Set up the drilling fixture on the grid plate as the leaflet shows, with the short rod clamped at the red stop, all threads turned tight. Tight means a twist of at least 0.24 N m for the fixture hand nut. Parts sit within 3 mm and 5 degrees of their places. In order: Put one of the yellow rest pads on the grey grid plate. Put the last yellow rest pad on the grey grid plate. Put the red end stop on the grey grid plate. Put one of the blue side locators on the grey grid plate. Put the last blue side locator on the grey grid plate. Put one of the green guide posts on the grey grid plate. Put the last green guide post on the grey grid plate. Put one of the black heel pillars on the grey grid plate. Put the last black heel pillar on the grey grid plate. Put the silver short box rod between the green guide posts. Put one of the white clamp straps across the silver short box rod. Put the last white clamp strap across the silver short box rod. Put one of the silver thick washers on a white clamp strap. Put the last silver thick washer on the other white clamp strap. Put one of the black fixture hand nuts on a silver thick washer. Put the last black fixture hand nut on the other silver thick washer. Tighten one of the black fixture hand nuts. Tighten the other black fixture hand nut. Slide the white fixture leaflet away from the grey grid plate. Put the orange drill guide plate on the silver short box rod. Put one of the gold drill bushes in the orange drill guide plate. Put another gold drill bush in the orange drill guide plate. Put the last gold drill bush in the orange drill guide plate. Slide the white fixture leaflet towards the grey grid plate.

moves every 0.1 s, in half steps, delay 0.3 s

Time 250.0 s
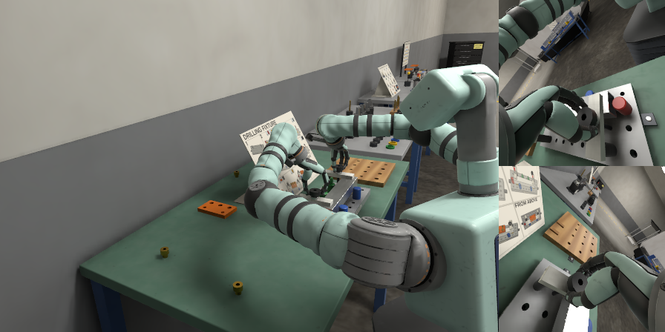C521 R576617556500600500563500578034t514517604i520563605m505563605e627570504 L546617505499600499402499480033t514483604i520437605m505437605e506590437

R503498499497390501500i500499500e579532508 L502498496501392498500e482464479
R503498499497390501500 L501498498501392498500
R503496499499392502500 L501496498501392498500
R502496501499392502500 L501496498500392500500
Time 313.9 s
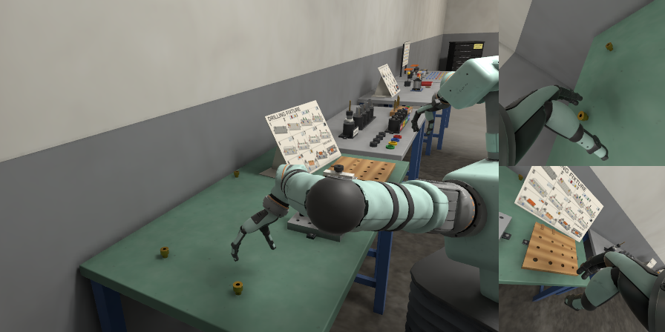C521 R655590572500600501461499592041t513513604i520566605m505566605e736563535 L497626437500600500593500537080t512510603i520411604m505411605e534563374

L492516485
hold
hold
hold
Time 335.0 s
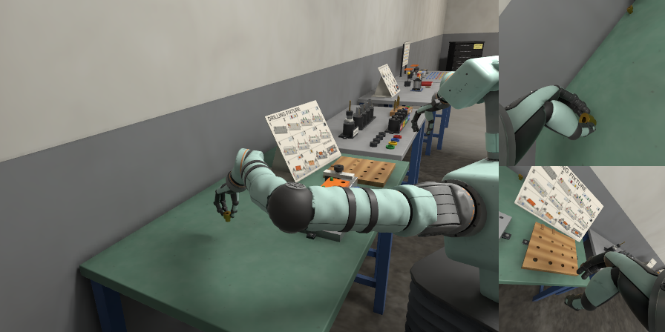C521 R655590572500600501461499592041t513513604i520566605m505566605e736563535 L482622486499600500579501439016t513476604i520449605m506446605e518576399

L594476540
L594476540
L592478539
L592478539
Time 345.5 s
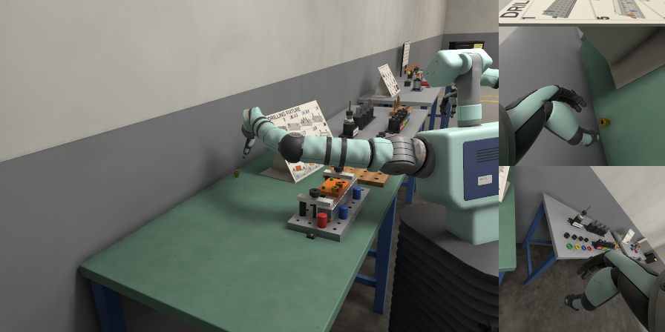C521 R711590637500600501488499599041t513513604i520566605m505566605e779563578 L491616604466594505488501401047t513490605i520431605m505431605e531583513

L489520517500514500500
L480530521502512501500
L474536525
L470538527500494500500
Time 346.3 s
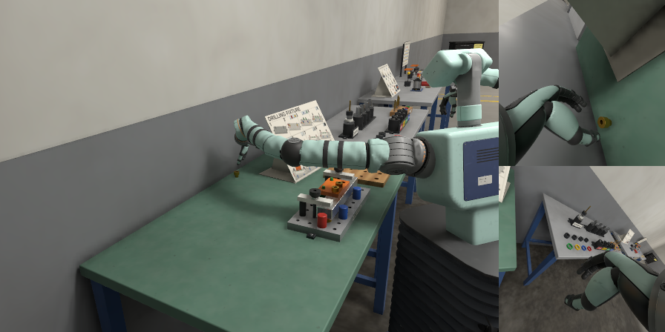C521 R711590637500600501488499599041t513513604i520566605m505566605e779563578 L484625610468594508482502402047t513490605i520431605m505431605e533590524

hold
hold
hold
L502496496
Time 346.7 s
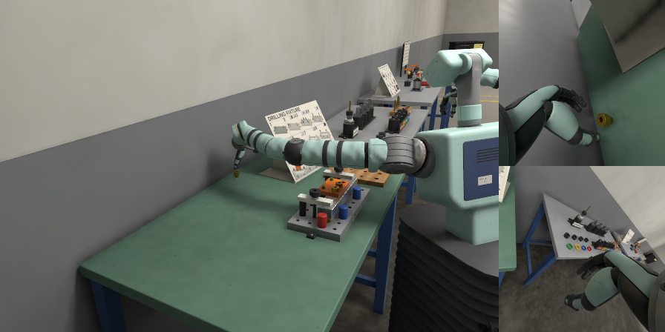C521 R711590637500600501488499599041t513513604i520566605m505566605e779563578 L480631614467594506490502401047t513490605i520431605m505431605e536593532

hold
L504496497
L505496498
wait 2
L505512496t500496500i500503500m500503500
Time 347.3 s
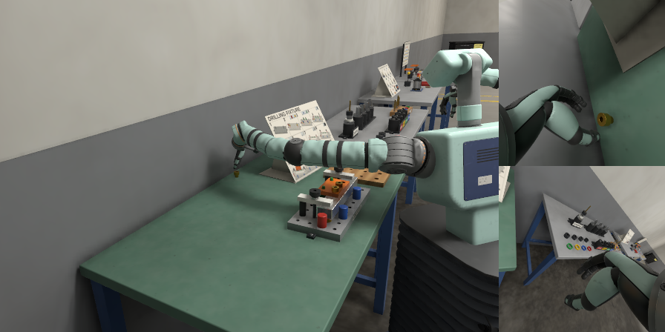C521 R711590637500600501488499599041t513513604i520566605m505566605e779563578 L480631614466594506490502401047t513490605i520431605m505431605e536593532

L505526494t500494500i500505500m500505500
L504530493i500505500
L503526495t500495500i500505500m501505500
L504520497t500496500i500505500m501505500
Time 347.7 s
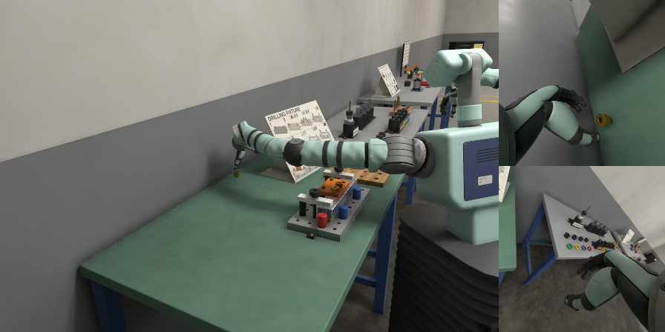C521 R711590637500600501488499599041t513513604i520566605m505566605e779563578 L480632614466594505490502401046t513490605i520431605m505431605e536594532

L503512499t500496500i500505500m500505500
L503504499t500496500i500505500m500505500
Lt500496500i500505500m500505500
Lt500495500i500505500m500505500
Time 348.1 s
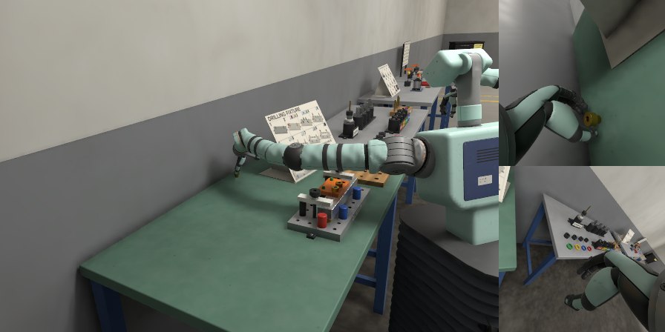C521 R711590637500600501488499599041t513513604i520566605m505566605e779563578 L480639613466594506490502401033t513484605i520438605m506437605e536597531

Lt500495500i500505500m500505500
Lt500495500i500505500m500505500
Lt500500499i500505500m500500499
Lt500498499i499501500m500502499
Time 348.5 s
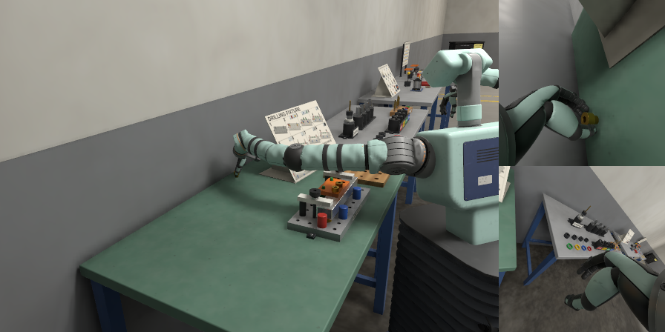C521 R711590637500600501488499599041t513513604i520566605m505566605e779563578 L480640613466594506490502401022t513479605i520444605m506443605e536597531

Lt500492498i499502499m500504498
Lt501487497i499503498m500506498
Lt501489498m500505499
L504492497
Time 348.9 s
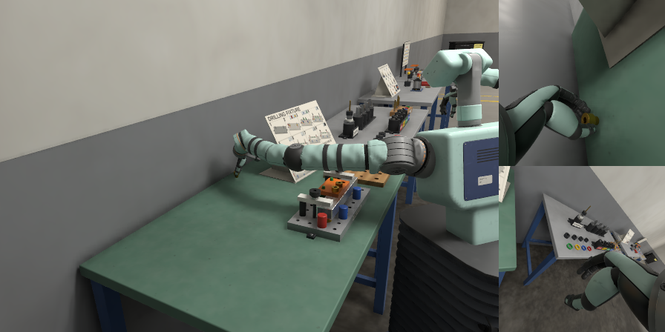C521 R711590637500600501488499599041t513513604i520566605m505566605e779563578 L480640613466594506490502401019t513479605i521448606m506445605e536597531

L504486497i499504499
L502472496m499506498
L504458497
L508450493498502499500
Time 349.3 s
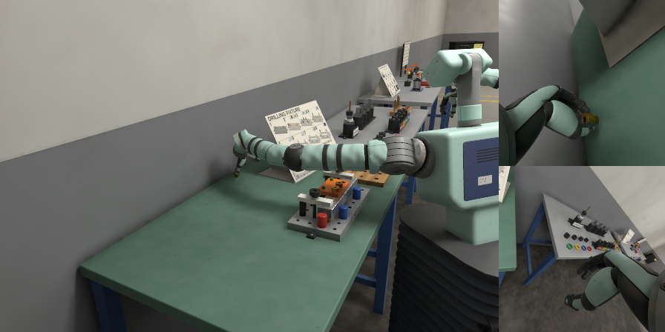C521 R711590637500600501488499599041t513513604i520566605m505566605e779563578 L480640613466594505490502401017t513476605i520447605m506445606e536597531

L515448488500506500500t500490497
L527446478500512500500
L537444468500514500500t500489497i500505499
L536448465t500488497m500507498e487468448
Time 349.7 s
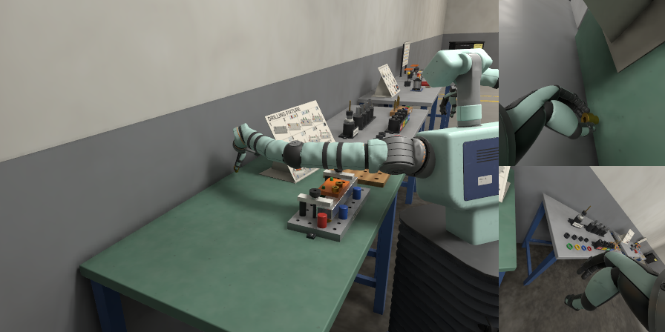C521 R711590637500600501488499599041t513513604i520566605m505566605e779563578 L481632613467594505489502401017t513476605i520447605m505445606e535594530

L533452467500500500500i499506498m500507497
L525462473498492499500
L517474480499488497500t501487496
L508486489499492497500
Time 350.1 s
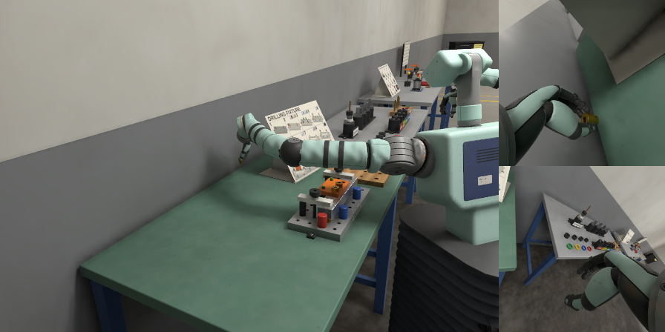C521 R711590637500600501488499599041t513513604i520566605m505566605e779563578 L487621607466594508482502402017t513476604i520448605m505445606e532588519

hold
L503496499500500500500
hold
hold
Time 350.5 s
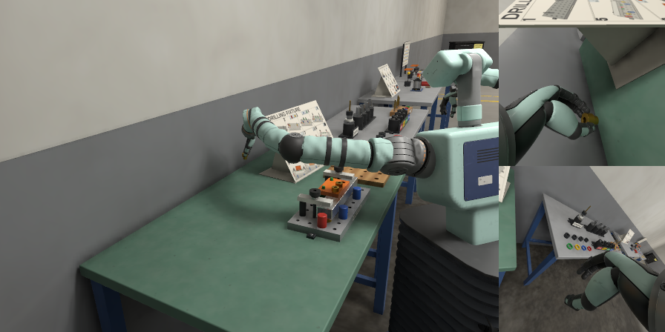C521 R711590637500600501488499599041t513513604i520566605m505566605e779563578 L491616603466594505488501401016t513476604i520448605m505446605e531583512

hold
B500499504
B500497511
B500495520
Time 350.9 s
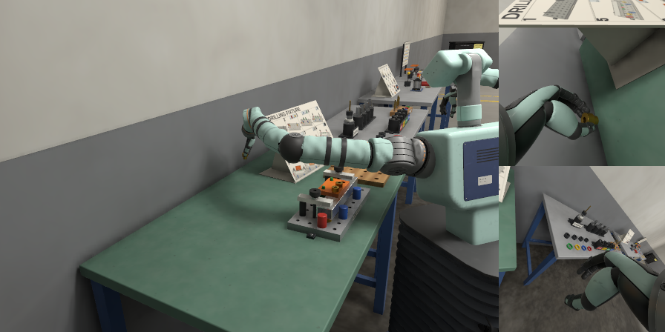C521 R711590637500600501488499599041t513513604i520566605m505566605e779563578 L491616603467594505488501401016t513476604i520448605m505446605e531583512

B501494528
B501492535
L501496498 B501490542
B501489549
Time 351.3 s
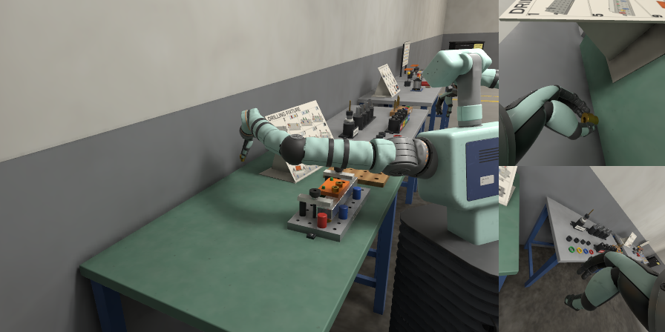C521 R706590639500600501484499599041t513513604i520566605m505566605e777563582 L488616595466594503493501400016t513476604i520448605m505446605e532583508

B501488556
B501486561
B501485566
B502484571
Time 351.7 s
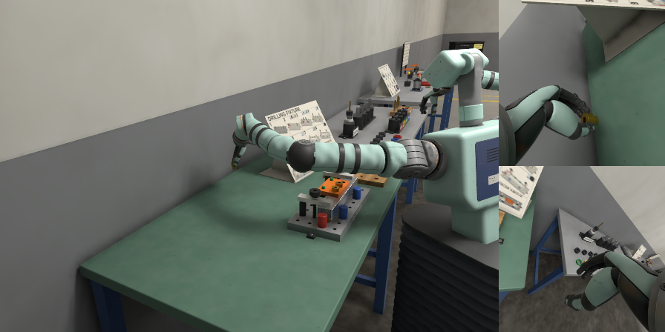C521 R691590645500600501470499595041t513513604i520566605m505566605e769563597 L480616571466594499506501400016t513476604i520448605m505446605e536583492

B502483575
B502483578
B502482579
B502481581
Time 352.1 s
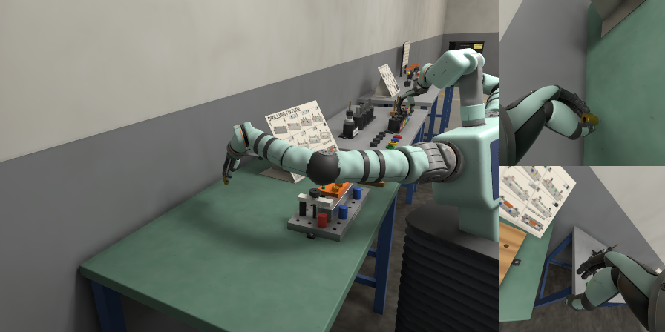C521 R666589648500600501451499587041t513513604i520566605m505566605e753563618 L476616533467594492527501404016t513476604i520448605m505446605e546583468

B502482582
B502482581
B502482579
B502482577
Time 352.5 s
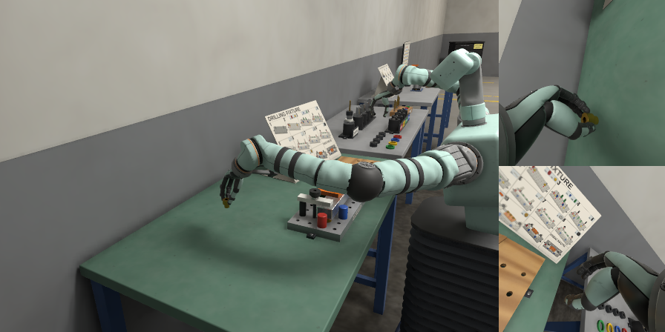C521 R640590647500600501433499575041t513513604i520566605m505566605e729563638 L479616494470594485547501412016t513476604i520448605m505446605e564583442

B502483575
B502484572
B502485567
B501486561
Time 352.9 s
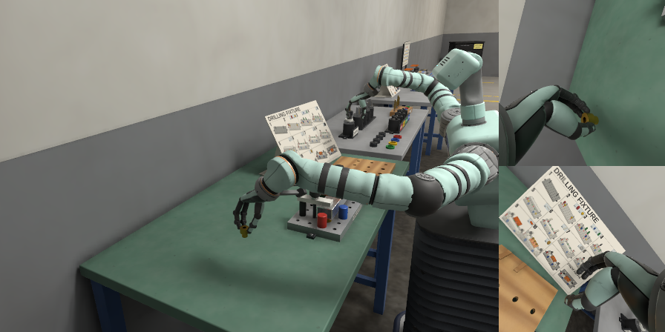C521 R609590638500600500416499554041t513513604i520566605m505566605e701563652 L496616446475594477569501428016t513476604i520448605m505446605e589583422

B501488556
B501489550
B501490543
B501492536
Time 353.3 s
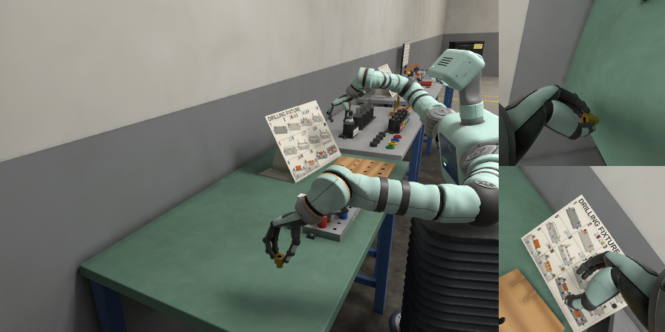C521 R588590626500600500407500536041t513513604i520566605m505566605e674563658 L516616415480594473582501443016t513476604i520448605m505446605e613583410

B501494528
B500495520
B500497512
hold
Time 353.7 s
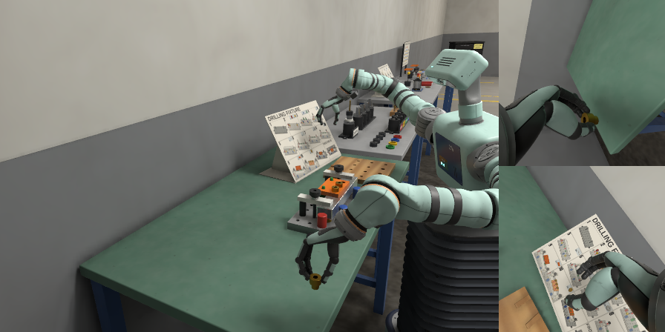C521 R577590616499600500403499523041t513513604i520566605m505566605e656563659 L531616398484594470589501454016t513476604i520448605m505446605e629583404

hold
L503496506
L511494531
L519490559500498500500
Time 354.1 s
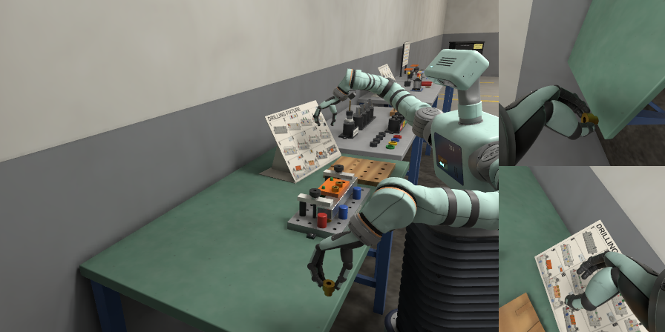C521 R574590613499600500402499520041t513513604i520566605m505566605e651563659 L536616394485594470590501457016t513476604i520448605m505446605e635583403

L526488581500490500500
L530488594500486500500t500488497i500505499
L529490601500486500500
L529490601502488501500
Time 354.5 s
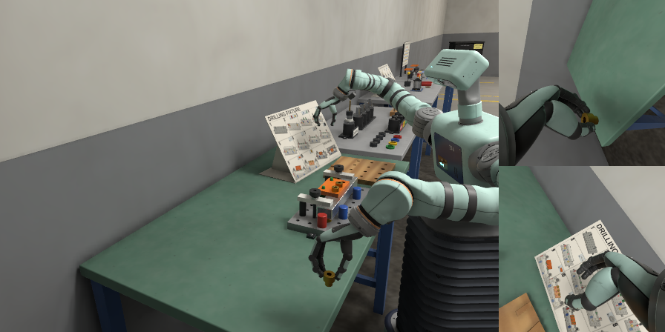C521 R574590613499600500402499521041t513513604i520566605m505566605e651563659 L538615403485594469591501459016t513476604i520448605m505446605e637581402

L530490599502488501500
L530490599501488498500
L529490601501488498500
L530490599502488501500
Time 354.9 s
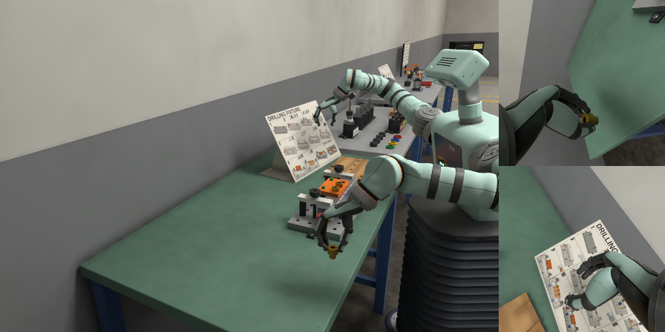C521 R574590613499600500402499521041t513513604i520566605m505566605e651563659 L544613425488594468595502469016t512476605i521448605m505446605e639577402

L530490599502490501500
L530490599501490498500
L528490598501488498500
L527490600500488500500
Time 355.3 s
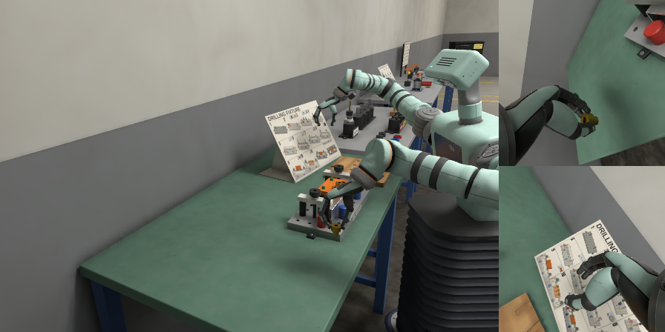C521 R574590613499600500402499521041t513513604i520566605m505566605e651563659 L550612447490594467597502478016t512476605i521449605m505445605e633578405

L529490601500490500500
L531490600501490498500
L531490597501488498500
L530490599502490501500
